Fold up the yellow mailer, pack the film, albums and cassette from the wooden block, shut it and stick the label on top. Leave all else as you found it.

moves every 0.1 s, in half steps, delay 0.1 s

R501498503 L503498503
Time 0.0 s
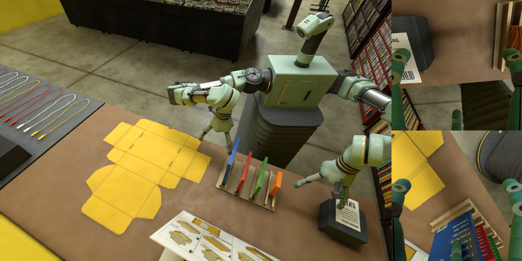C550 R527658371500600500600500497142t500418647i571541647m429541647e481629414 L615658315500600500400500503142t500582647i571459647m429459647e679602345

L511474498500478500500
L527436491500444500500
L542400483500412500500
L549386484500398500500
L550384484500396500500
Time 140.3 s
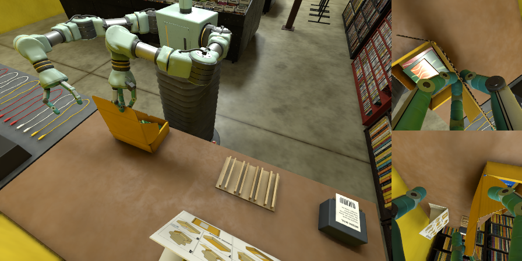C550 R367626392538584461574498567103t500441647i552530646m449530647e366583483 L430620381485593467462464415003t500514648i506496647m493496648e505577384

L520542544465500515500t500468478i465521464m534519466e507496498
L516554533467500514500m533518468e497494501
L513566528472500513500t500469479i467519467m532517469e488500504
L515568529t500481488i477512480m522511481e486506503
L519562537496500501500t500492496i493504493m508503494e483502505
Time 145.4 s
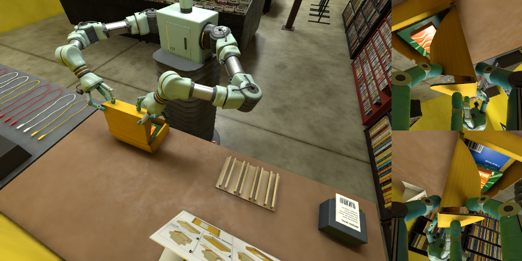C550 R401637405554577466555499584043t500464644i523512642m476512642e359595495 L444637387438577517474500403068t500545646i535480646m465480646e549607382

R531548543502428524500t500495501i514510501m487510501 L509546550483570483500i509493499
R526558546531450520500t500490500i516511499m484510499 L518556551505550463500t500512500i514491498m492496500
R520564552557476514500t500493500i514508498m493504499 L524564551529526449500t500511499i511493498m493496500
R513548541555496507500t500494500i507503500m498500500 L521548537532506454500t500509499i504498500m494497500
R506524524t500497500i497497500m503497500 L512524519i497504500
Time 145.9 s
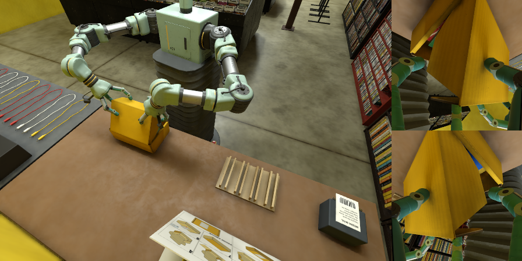C550 R407649416554584500514491599104t500444647i554533646m447532647e364594486 L448649399464585540436509423101t500557647i554467646m452472647e539606380

Ri492494501m504497500 Lt500495500i494505501m504502500
Lt500489500i489507501m511506499
Rt500501500i496497500 Lt500488500i490506501m512507499
Ri498499500 Lt500489500i491505500m510506499
R501502504497498503500t500495500i505503500m494503500 L503502503496500501500t500495500i498502500m504503500
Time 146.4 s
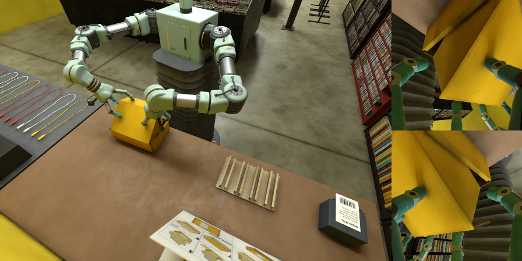C550 R408652419552584511514478597100t500441647i550529647m451529646e366594482 L449652401473585546438522425089t500553646i546473647m456474646e535606380

R501516522479488518500t500485499i513508500m487507500 L514516516473510503500t500502501i505498501m497499501
R502530537457480536500t500491500i504502500m496502500 L522532527447520506500i505497500
R504538531445480546500t500494500i504503500m496503500 L518542526429520508500t500514500i512493500m487493500
R506538513444488548500t500509501i496498500m504498500 L503542516427512508500t500504500i503498499m496497500
R508534495452496544500t500509500i496498500m505497500 L489536502434502506500t500506499i504498499m495496499
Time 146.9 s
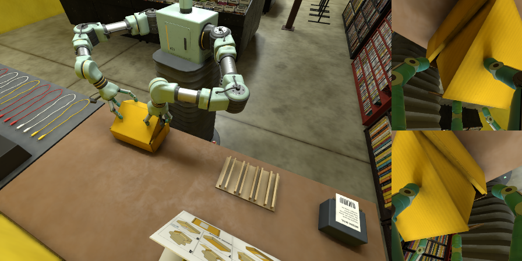C550 R407657423537593498507499600117t500431646i557533647m444533647e361593490 L452657403474593526431501428095t500556647i548472647m452473647e537605380

R509530486460502541500t500509500i492496500m504497500 L482532496444498503500t500496500i497502500
R509524486473506535500t500506500i496498500m500499500e508490484 L484526496455494496500t500493500i495503500m505503500
R509520493487508529500t500505500i496498500m499500500e516486468 L490518503467492490500t500490500i493504500m509506501
R509514503501508522500t500499500i497498500e520488463 L497512509484494486500t500493500i494503500
R509508510512504513500 L502508511498496482500t500495500i496502500m507506501
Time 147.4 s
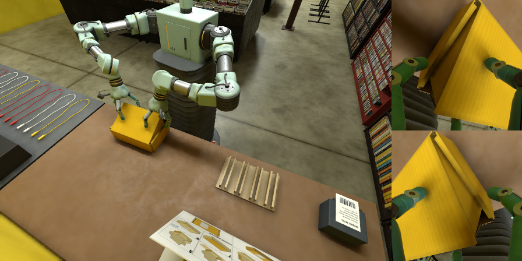C550 R408664420508596472504528596104t500442647i551530647m446532646e361592491 L449664402474596487431472433096t500554647i547473647m449469646e528603379

R507504511t500501500i493495500m509495501 L503506510505498487500t500494500i497502500m506506500
R504502506508500501500i494496500
Rt500506500i493496500m510494500 Lt500494500m503505500
Rt500508500i494497500m508495500
Rt500509500
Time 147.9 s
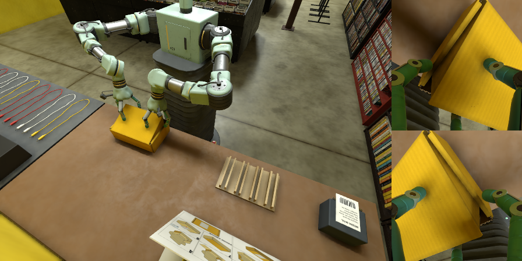C550 R409666421502597477504523597094t500441647i544525647m452528647e363591487 L450665403481597486431477431089t500553647i543476647m453471647e522601380

Rt500509500i495497499m506495499 Lt500496500i501499500m501503500
Rt500509500m506495499 Lt500497500i502498500m499502500
R501500504504500499500t500506500i498499500m504496500 L503500503505500498500t500498500m499501500
R502502513520498490500t500501500i501501500m500499500 L511502510522502493500t500499500i501500500m499500500
R503506522537496479500t500498500i503502501m498501501 L518506515541504487500t500501500i499501500m500499500
